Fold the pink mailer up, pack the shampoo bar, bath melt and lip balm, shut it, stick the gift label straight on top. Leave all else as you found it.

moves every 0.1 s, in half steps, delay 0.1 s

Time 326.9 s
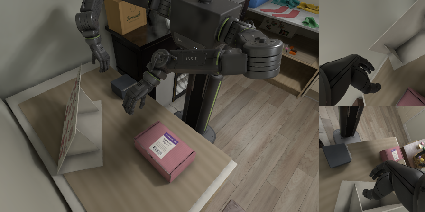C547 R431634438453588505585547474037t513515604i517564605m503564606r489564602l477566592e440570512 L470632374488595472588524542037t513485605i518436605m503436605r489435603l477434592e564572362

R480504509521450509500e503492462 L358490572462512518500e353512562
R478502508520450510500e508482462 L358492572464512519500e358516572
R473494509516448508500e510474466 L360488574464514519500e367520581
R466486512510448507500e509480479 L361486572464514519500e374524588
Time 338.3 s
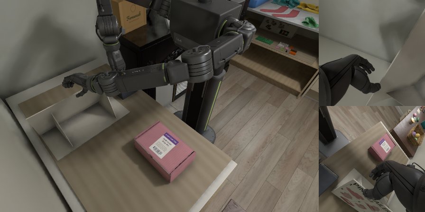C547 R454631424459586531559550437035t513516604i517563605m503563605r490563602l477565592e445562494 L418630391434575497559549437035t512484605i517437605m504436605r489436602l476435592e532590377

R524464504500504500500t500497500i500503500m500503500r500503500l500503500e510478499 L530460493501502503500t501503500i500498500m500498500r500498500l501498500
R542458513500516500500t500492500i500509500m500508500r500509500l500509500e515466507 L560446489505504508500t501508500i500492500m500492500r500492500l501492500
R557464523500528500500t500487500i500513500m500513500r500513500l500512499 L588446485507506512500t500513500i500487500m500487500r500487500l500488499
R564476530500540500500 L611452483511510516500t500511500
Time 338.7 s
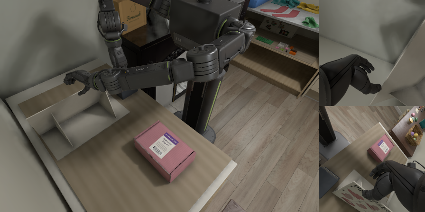C547 R458626426461586533555550433049t512509605i517571605m503570605r490571602l477574592e447558496 L425624390432573499557552437049t513491605i518430606m504429605r489429602l477427592e539586372

R565488535500544500500l500504499 L623460482513512520500r500494500
R564496537500548500500 L626466482515514521500
R563500539500548500500e517468511 L622470484514514523500
R560500536500546500500e519466508 L609474487511512519500e608550462
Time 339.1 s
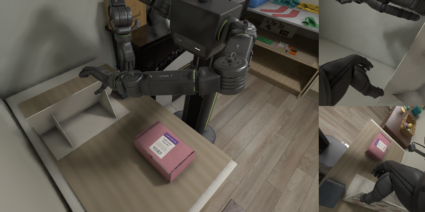C547 R468624431470586541538550422062t513502604i517576605m503577605r490577602l477578591e449553498 L443618387425566508548562437062t513498605i518424605m504423605r489423602l476422591e558590361

R554498535500540500500e520468506 L588480490509510515500
R539500525501530498500 L558486495
hold
R509500508
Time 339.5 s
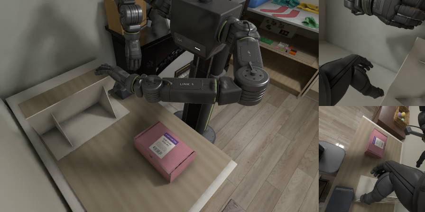C547 R475624435478586546523550417062t513502604i517576605m503577605r490577602l477578591e452549499 L454615386421560513541567438062t513498605i518424605m504423605r489423602l476422591e569595358

L503500502502502501500
R502498504500500500500
hold
R503498502
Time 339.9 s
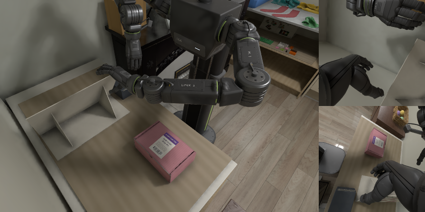C547 R475624436479586546522550416062t513502604i517576605m503577605r490577602l477578591e452549499 L454615386421560514540568438062t513498605i518424605m504423605r489423602l476422591e570596358

hold
hold
L501500503
L500500504
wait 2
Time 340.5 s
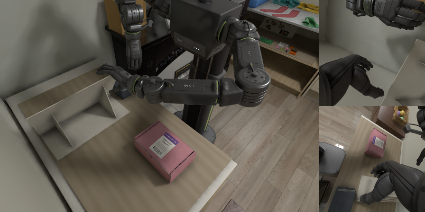C547 R475624435479586546522550417062t513502604i517576605m503577605r490577602l477578591e452549499 L454615386421560514540568438062t513498605i518424605m504423605r489423602l476422591e570596358

hold
hold
hold
hold
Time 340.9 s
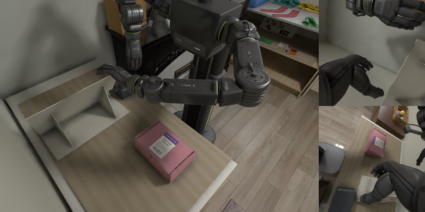C547 R476624435479586546522550417062t513502604i517576605m503577605r490577602l477578591e452549499 L454615386421560514540568438062t513498605i518424605m504423605r489423602l476422591e570596358

hold
hold
hold
hold
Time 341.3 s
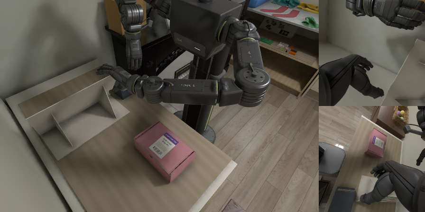C547 R476624435479586546522550417062t513502604i517576605m503577605r490577602l477578591e452549499 L454615386421560514540568438062t513498605i518424605m504423605r489423602l476422591e570596358

done
